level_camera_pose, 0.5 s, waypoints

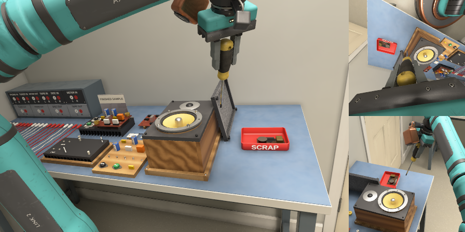R 97 132 552, -4 93 36, -95 7 -29, 33. Camera 476, -6 42 91, 99 15 0
R524533388496593536405507471033

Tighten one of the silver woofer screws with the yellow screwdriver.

R502530401499600505474505404023
